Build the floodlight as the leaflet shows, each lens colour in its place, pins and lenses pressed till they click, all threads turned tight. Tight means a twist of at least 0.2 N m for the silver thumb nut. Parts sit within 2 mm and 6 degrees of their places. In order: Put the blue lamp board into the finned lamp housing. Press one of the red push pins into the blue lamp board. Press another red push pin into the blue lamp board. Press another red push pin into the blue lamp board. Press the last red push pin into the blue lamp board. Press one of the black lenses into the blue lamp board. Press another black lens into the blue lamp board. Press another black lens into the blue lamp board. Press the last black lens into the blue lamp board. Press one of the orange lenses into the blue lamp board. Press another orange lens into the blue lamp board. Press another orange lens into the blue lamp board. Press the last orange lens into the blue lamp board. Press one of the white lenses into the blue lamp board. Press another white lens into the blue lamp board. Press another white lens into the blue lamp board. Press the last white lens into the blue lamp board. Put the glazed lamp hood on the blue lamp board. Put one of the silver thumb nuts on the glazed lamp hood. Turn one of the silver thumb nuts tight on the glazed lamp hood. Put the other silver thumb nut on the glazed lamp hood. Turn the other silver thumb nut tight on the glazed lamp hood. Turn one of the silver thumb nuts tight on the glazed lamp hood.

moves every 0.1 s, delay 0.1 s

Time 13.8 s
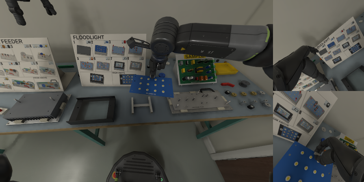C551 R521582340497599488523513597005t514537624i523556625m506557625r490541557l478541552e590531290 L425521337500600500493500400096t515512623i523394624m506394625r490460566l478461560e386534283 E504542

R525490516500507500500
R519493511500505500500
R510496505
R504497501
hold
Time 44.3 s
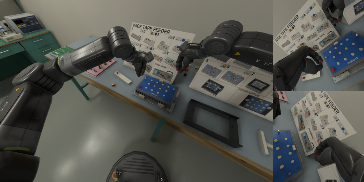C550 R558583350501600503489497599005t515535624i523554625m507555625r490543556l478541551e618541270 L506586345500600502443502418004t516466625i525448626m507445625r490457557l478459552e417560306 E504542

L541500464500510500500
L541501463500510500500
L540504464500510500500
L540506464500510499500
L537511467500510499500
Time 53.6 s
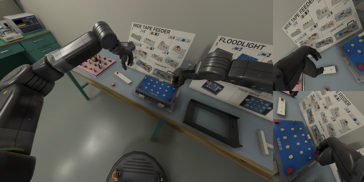C550 R554597335500600503490497599004t515535624i523555625m506554625r490543556l478541551e622546265 L483587366500600501456501410031t515476624i524430625m506430625r490460566l479461559e408560303 E504542

L457520531500488500500
L467530524500488500500
L477535517500489500500
L488533508500492501500e499512498
L496525502501495501500e500508499
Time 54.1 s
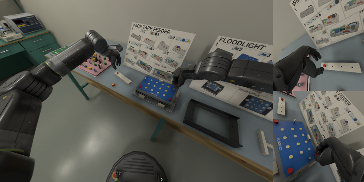C551 R554597335501600503490497599004t515535624i523555625m506554625r490543556l478541551e622546265 L464599381501600500475500403031t515476624i524430625m506430625r490460566l479461559e405565300 E504542

L500512499
hold
hold
hold
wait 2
R500499499 L500499498
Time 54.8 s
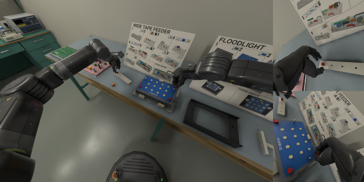C551 R554597335501600503490497599004t515535624i523555625m506554625r490543556l478541551e622545265 L463606382500600501479500402031t515476624i524430625m506430625r490460566l479461559e404567300 E504542

hold
L500499499
Ri499495498m500493496
hold
L500499499
R500499500
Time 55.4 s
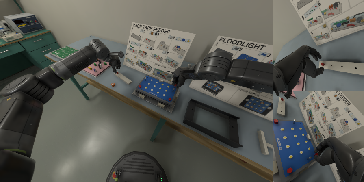C551 R554597335501600503490497599004t515535624i523554625m506554625r490543556l478541551e622546265 L464606381500600501479500402031t515476624i524430625m506430625r490460566l479461559e404567300 E504542

R500500501
R500502501
R500502500
R499502499
R499502499
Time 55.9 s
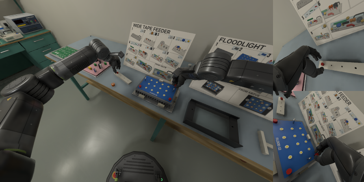C551 R554598336501600503490497599004t515535624i523554625m506554625r490543556l478541551e622546265 L464606381500600501479500402031t515476624i524430625m506430625r490460566l479461559e404567300 E504542

R499502499
R500502499
R500502499
hold
hold
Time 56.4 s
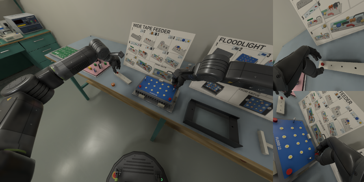C551 R554599336501600503490497599001t514537623i523554625m506552624r490543556l478541551e622547265 L464606381500600501479500402031t515476624i524430625m506430625r490460566l479461559e404567300 E504542

R500502499i499494498m500496498
R500503499t502514495i498492497m500494497
R500505499t502518493i498490496m500492496
R499507499
R499508498
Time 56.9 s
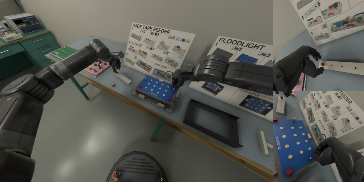C550 R554600336501600503490497599002t514536624i524554625m506552624r490543556l478541551e622547266 L464606382500600501479500402031t515476624i524430625m506430625r490460566l479461559e404567300 E504542

R499508498t503518494i497490496
R499508498
hold
R499504499
R499500499t505519493
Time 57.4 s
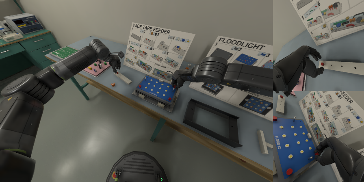C550 R554601337501600504490496599002t513536624i524554625m507553624r490543556l478541551e622548266 L464606382500600501479500402031t515476624i524430625m506430625r490460566l479461559e405568301 E504542

hold
R499500498
hold
R499500499
hold
